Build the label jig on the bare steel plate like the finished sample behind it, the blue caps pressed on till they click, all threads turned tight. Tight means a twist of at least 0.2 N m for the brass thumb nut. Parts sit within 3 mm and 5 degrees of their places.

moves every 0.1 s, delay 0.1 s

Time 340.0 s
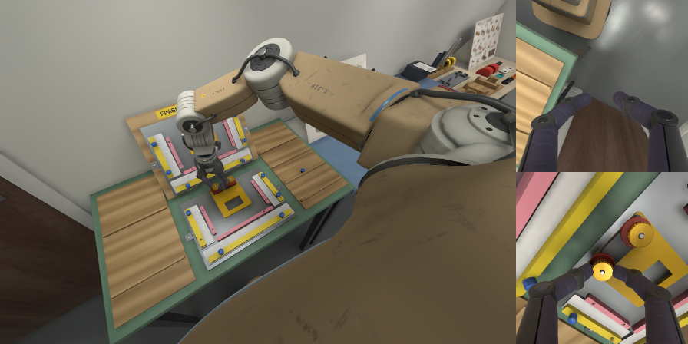C552 R463646349500600500587500451019t500482645i500518645e509547341 L398622233500600500457500410026t500521646i500479647e376525192 E457552

R502498499500561500500
R502498499500560500500
R501498499500562500500
R501498499500560500500
R501498499500561501500
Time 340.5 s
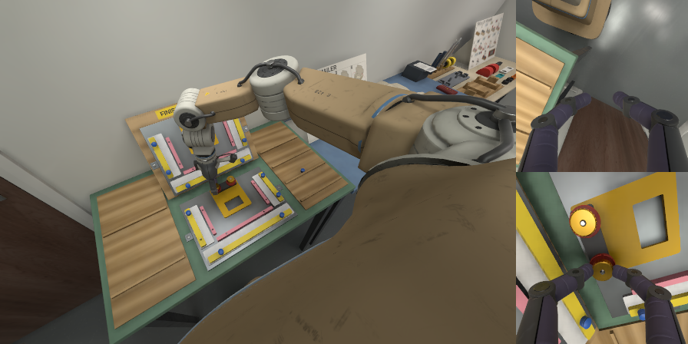C552 R463646349500600500509500400019t500482645i500518645e510552341 L398622233500600500457500410026t500521646i500479647e376525192 E457552

R501498499500562501500
R501498499499561500500
R501498499499561500500e497503497
R501498499500561500500
R501498499500561500500e497499498
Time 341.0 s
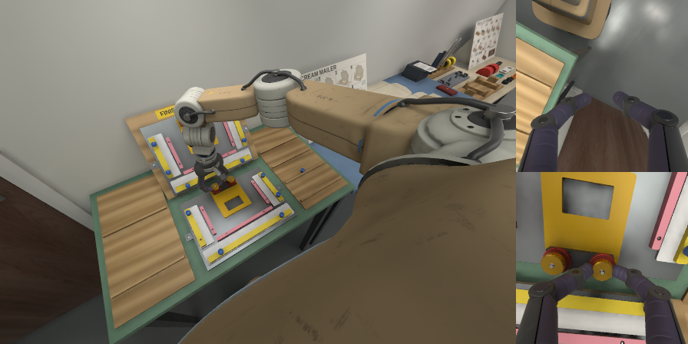C552 R463646349500600500416500446019t500482645i500518645e511557340 L398622233500600500457500410026t500521646i500479647e376525192 E457552

R501498499500562500500
R501498499500561500500e498499498
R501498499500562501500e498499500
R501498499500558501500
R501498500500537500500e497501497
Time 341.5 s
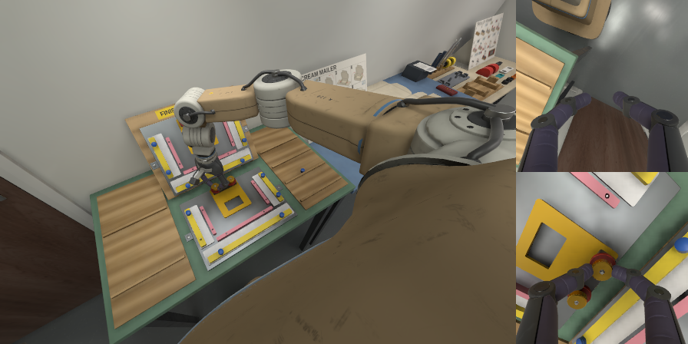C552 R463646349500600500418500558018t500482645i500517645e512557341 L398622233500600500457500410026t500521646i500479647e376525192 E457552

hold
R501498500500503500500
hold
R501498500500502501500
R501498500500512501500
R501498500500521500500
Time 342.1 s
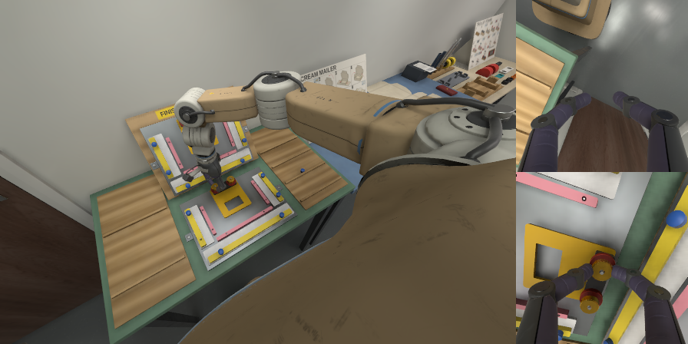C552 R463646349500600500428500570018t500482645i500517645e512558340 L398622233500600500457500410026t500521646i500479647e376525193 E457552

R501498500500517500500
hold
hold
hold
R501498499500512500500
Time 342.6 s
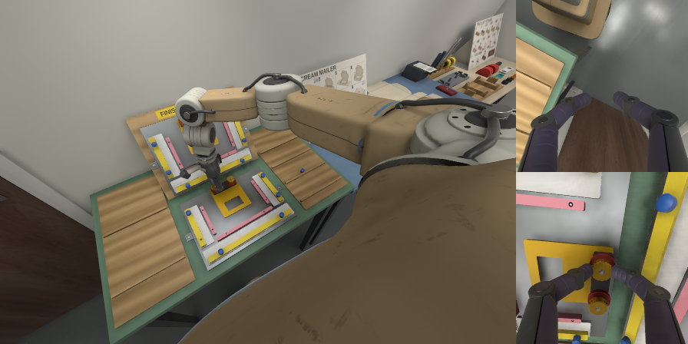C552 R463646349500600500442500582018t500482645i500517645e511559340 L398622233500600500457500410026t500521646i500479647e376525193 E457552

R501498499500522500500
R501498499500518500500
hold
R502498500
hold
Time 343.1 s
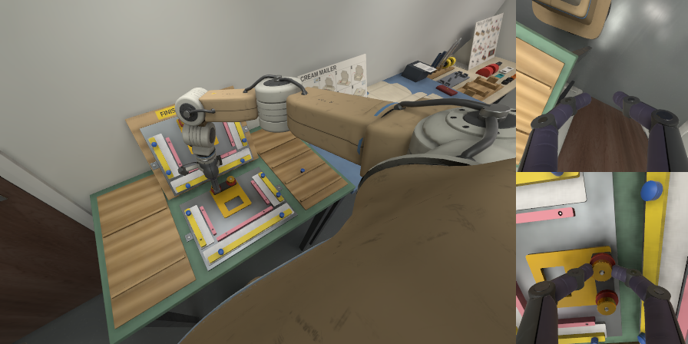C552 R463646349500600499460500592018t500482645i500517645e512559340 L398622233500600500457500410026t500521646i500479647e376525192 E457552

R502499500501503500500
R502499500501513500500
R502498500500521500500
R502498500500517500500
R501499500500508500500
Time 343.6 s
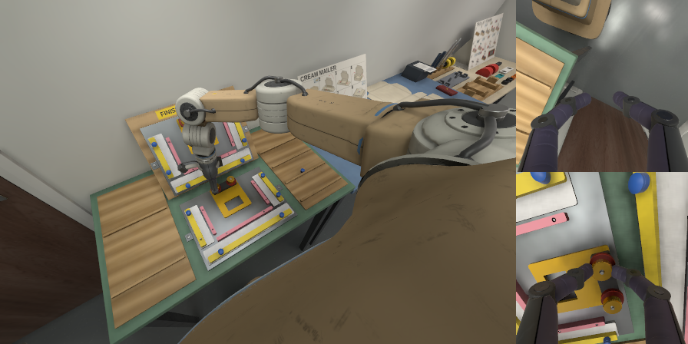C552 R463646349500600500477500597018t500482645i500517645e512560340 L398622233500600500457500410026t500521646i500479647e376525193 E457552

hold
hold
R501498499500513501500
R501498499500523501500
R501499500500518500500
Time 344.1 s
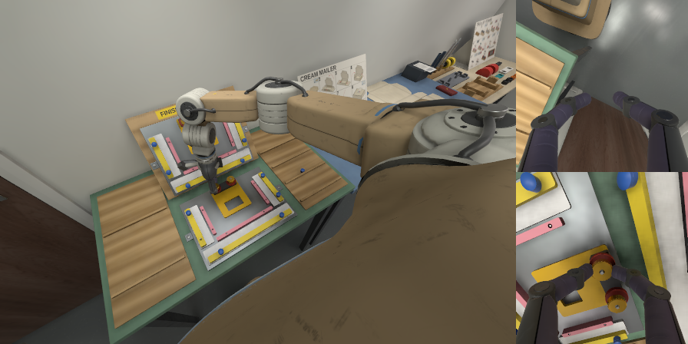C552 R463646349500600500490500599019t500482645i500517645e512561340 L398622233500600500457500410026t500521646i500479647e376525193 E457552

R502499500500508500500
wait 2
R501498499t500520492i500474488
Rt500507498i500490497
R501497499t500499500i500501500
R502496499t500497500i500503500
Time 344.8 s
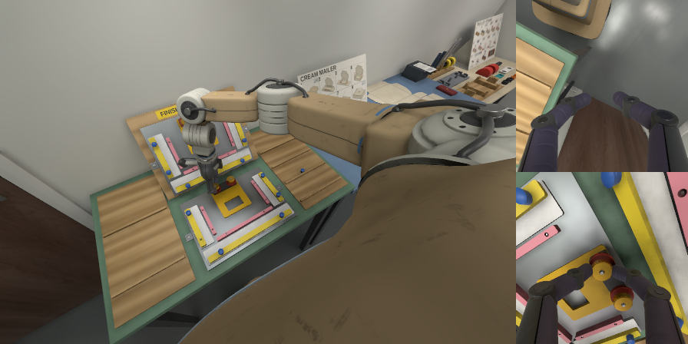C552 R462646349500600500500500600020t500481646i500518646e512561339 L398622233500600500457500410026t500521646i500479647e376525193 E457552

R502490500t500495500i500504500
R504483500500500500500t500494500i500506500e501488505
R514479503500495500500e511483513
R527481507500488500500e524482519
R541488511500478500500e536481523
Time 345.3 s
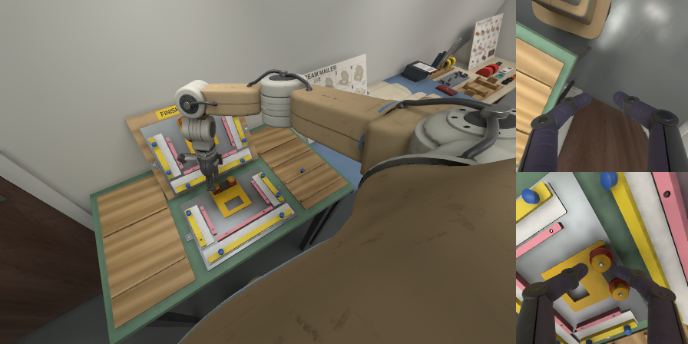C552 R466639350499600500496500600034t500474646i500525646e518555345 L398622233500600500457500410026t500521646i500479647e376525193 E457552

R550495514500470500500e543480522
R554499514499465499500e544480518
R550499513499464499500e541483512
R547499513500463500500e541489509
R544499512500463500500e537491506
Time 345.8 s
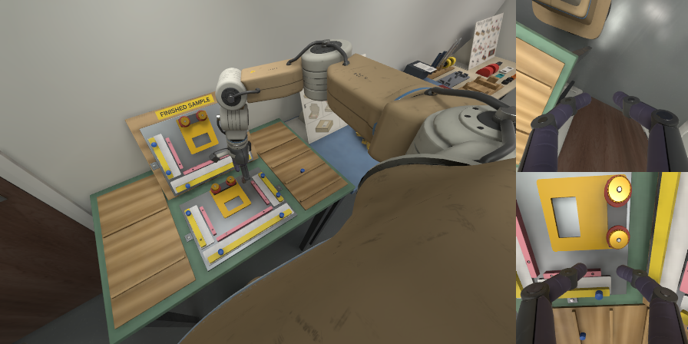C552 R490638357500600500443500582036t500473646i500526646e541547353 L398622233500600500457500410026t500521646i500479647e376526192 E457552

R543499512500462500500i500500501
R543498512500462500500
R542499512500463499500
R542499512500462499500
R543499512500462500500
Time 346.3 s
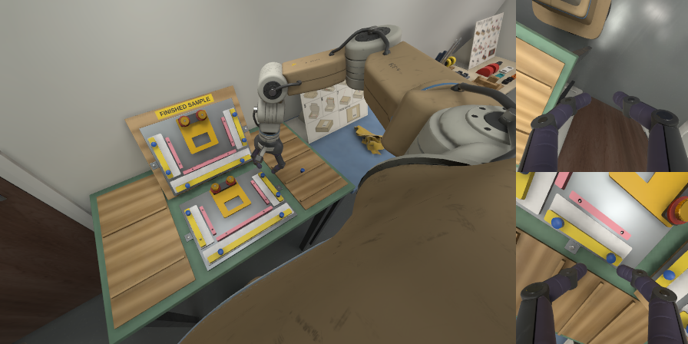C552 R511638364499600500404499530036t500473646i500526647e560543354 L398622233500600500457500410026t500521646i500479647e376525192 E457552

R545499512500463500500
R546501512500464500500
R548504513501464499500
R543511512501469499500
R535516510500476500500
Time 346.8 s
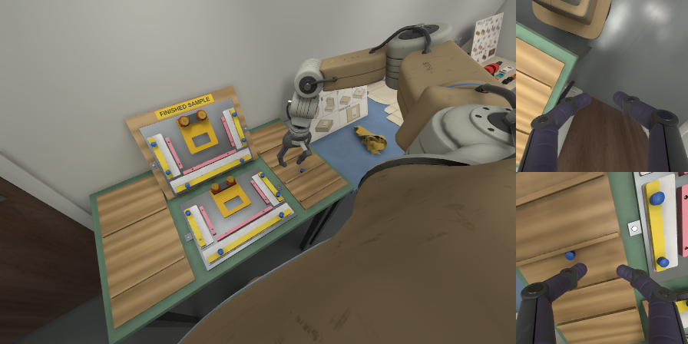C552 R533639370499600500404499471036t500473646i500526647e575542350 L398622233500600500457500410026t500521646i500479647e376525192 E457552

R525517506500484500500
R515513503501490500500
R506506501
R502501499
hold
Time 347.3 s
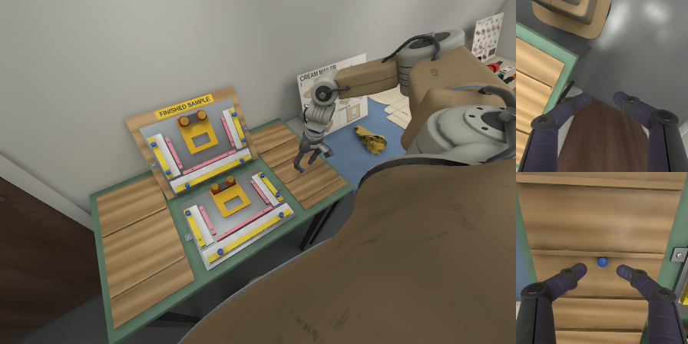C552 R544646374499600500415499447036t500473646i500526647e580544348 L397622233500600500457500410026t500521646i500479647e376525192 E457552

hold
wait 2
R499498499
R498498498
hold
hold
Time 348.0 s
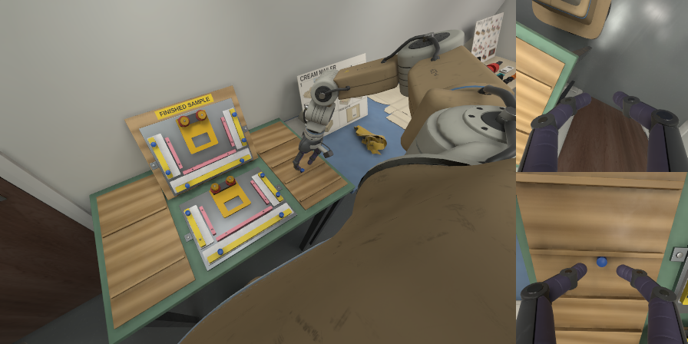C552 R544646374499600500415500447036t500473646i500526647e580544348 L397622233500600500457500410026t500521646i500479647e376525192 E457552

R500498499
hold
Rt500502500i500496499
R500499499t500508498i500487496
R500501499t500502500i500496499
R500505500500499499500t500509497i500486496
R500509500t500499501i500504502
R500511500
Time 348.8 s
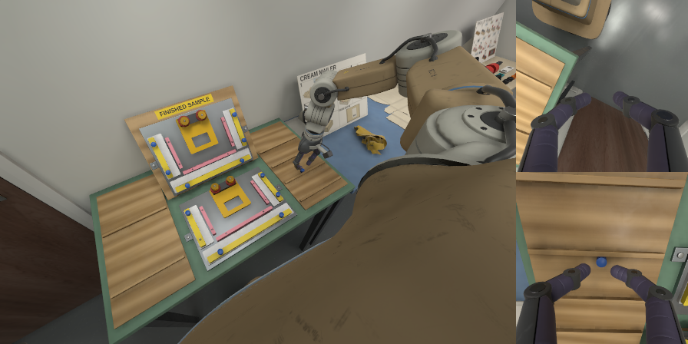C552 R543647374500600500415500447022t500478645i500517645e579545348 L397622233500600500457500410026t500521646i500479647e376525192 E457552

R500511499
R500510499
R500507499
hold
hold
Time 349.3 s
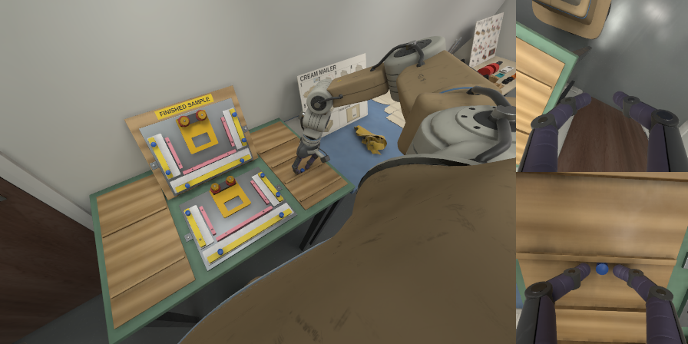C552 R543653374500600500415500447027t500477646i500521647e576547349 L398622233500600500457500410026t500521646i500479647e376525192 E457552

hold
R500498498500499500500t500505500i500495500
R500498498500498500500
Rt500505500i500495500
Rt500505500i500495500
Rt500505500i500495500
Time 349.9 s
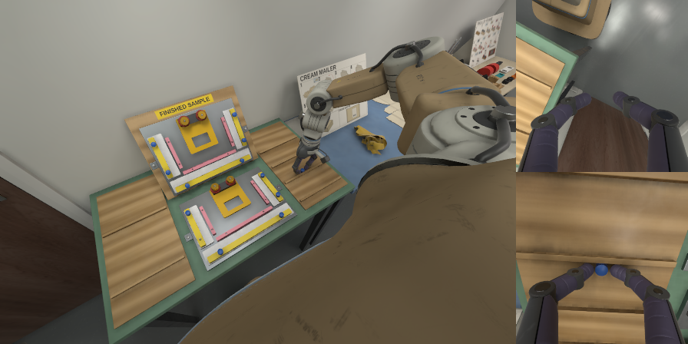C552 R543654374500600500416500445018t500482646i500517647e576547349 L397622233500600500457500410026t500521646i500479647e376525192 E457552

Rt500505500i500495500
Rt500501499i500498499
Rt500504498i500493497
Rt500507497i500488495
R500497499t500509497i500487495
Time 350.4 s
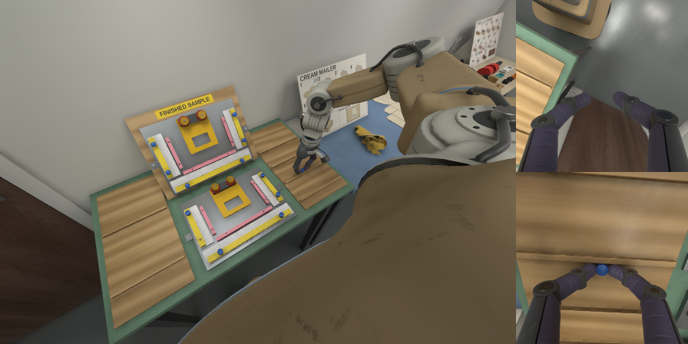C552 R543654374500600500416500445012t500485646i500514647e576547349 L397622233500600500457500410026t500521646i500479647e376525192 E457552

R500491499
R499483498
R492478492i500487495
R482478484
R468485474e486495506
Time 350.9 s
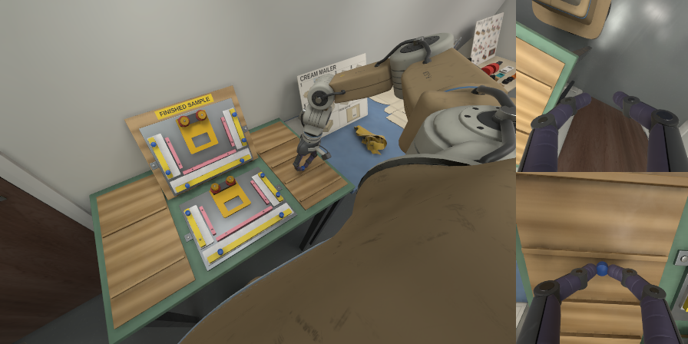C552 R541647372500600500416500445011t500486646i500513646e577545349 L397622233500600500457500410026t500521646i500479647e376525192 E457552

R457493465e475500509
R451498460e464504511
R451499459e460505510
R450499460e456507508
R450498459e451506506
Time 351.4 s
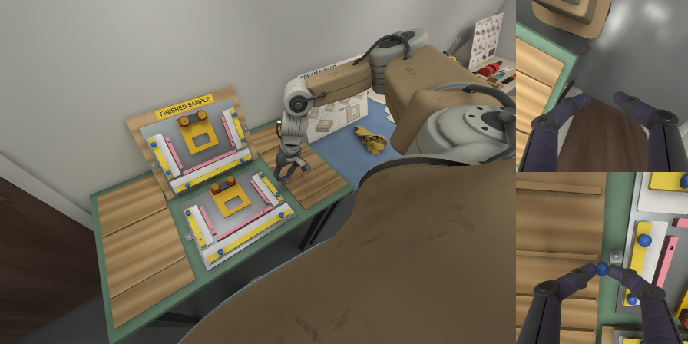C552 R521645357501600500416501445011t500486646i500513646e565545353 L398622233500600500457500410026t500521646i500479647e376525193 E457552

R450499458
R451499460500501500500
R451499459
R451498459
R451498460
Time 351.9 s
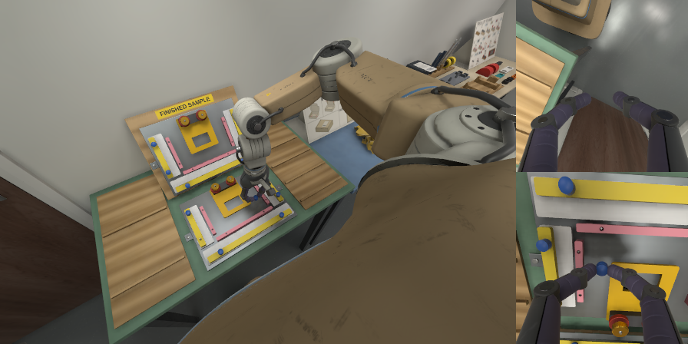C552 R495645336501600500416501446011t500486646i500513646e538549353 L398622233500600500457500410026t500521646i500479647e376525192 E457552

R450499459e443505478
R450499459e445504473
R452498461500500501500e448501469
R456499463e452496467
R463499469e460495468
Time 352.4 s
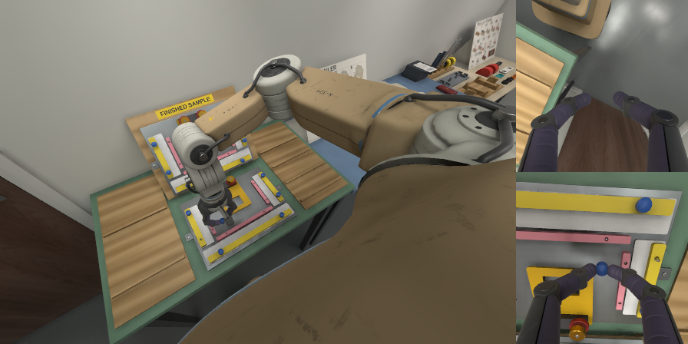C552 R470645316501600500416501446011t500486646i500513646e509552341 L398622233500600500457500410026t500521646i500479647e376525193 E457552

R472498476500501501500e473498475
R482498485e484501483
R491499492e491502490
Re498501497
hold
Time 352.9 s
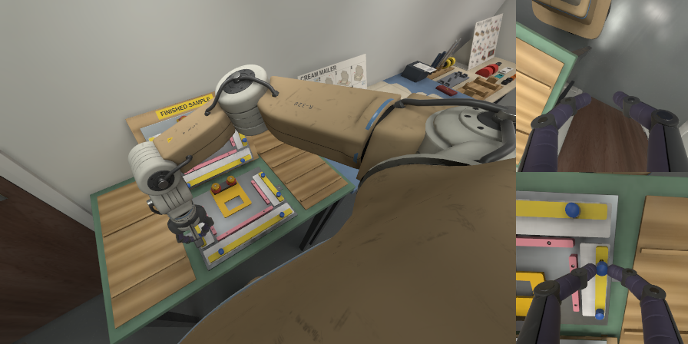C552 R456645305501600500415501447011t500486646i500513646e496551329 L398622233500600500457500410026t500521646i500479647e376525193 E457552

hold
hold
R502499500
R503499501
R504499501
hold
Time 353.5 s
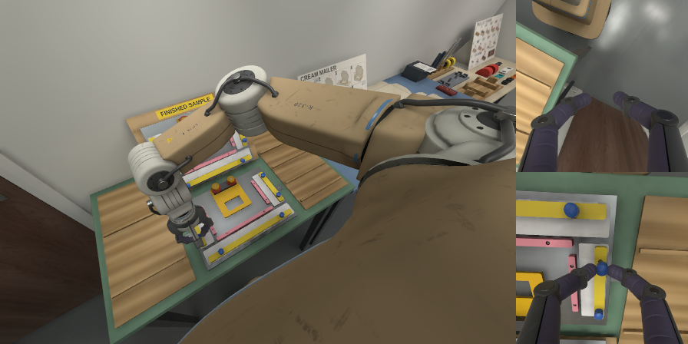C552 R456645305500600500415500447011t500486646i500513646e497552330 L398622233500600500457500410026t500521646i500479647e376525193 E457552

R502499500
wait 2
R501500500
R501502501
R501503501
R501503500
